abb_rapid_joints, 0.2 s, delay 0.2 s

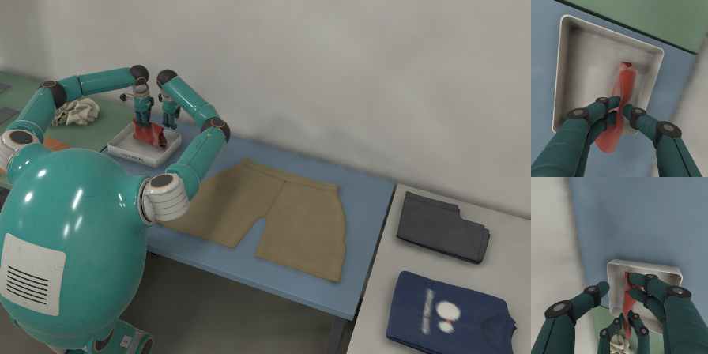R joints 111 29 -65 67 70 -83 -121, 654 39 974, 40 10 -91, -91 -3 -41, 27, tips 0 -22 145, 12 21 146, -12 21 146. L joints 103 48 -67 72 77 -87 -124, 659 163 922, 23 5 -97, 96 17 24, 0, tips 0 11 146, 12 -5 147, -12 -6 147. Torso joints 419. Base. Camera -969 -796 2093, 77 22 -60, 34 -94 9
T_ROB_R: MoveAbsJ [111.4,28.6,-64.9,67.4,69.8,-82.7,-120.9], vmax, fine, tool0;
T_ROB_R: g_MoveTo 26.6;
T_ROB_R: Set_thumb [0.0,-22.4,145.3];
T_ROB_R: Set_index [11.5,21.4,146.5];
T_ROB_R: Set_middle [-11.5,21.2,146.1];
T_ROB_L: MoveAbsJ [103.4,47.8,-66.9,71.9,77.0,-87.2,-123.6], vmax, fine, tool0;
T_ROB_L: g_MoveTo 0.0;
T_ROB_L: Set_thumb [0.0,11.4,146.2];
T_ROB_L: Set_index [11.5,-4.8,147.4];
T_ROB_L: Set_middle [-11.5,-5.8,147.3];
Set_torso [418.7];
Set_base [0.0,0.0,0.0];

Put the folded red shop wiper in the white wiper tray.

T_ROB_R: g_MoveTo 27.0;
T_ROB_R: Set_thumb [0.0,-23.1,145.2];
T_ROB_R: Set_index [11.5,21.6,146.9];
T_ROB_R: Set_middle [-11.5,20.8,145.8];
T_ROB_L: MoveAbsJ [103.0,47.5,-66.9,70.2,77.1,-86.9,-125.0], vmax, fine, tool0;
T_ROB_L: Set_thumb [0.0,-4.3,138.8];
T_ROB_L: Set_index [11.5,7.3,141.7];
T_ROB_L: Set_middle [-11.5,6.0,142.2];
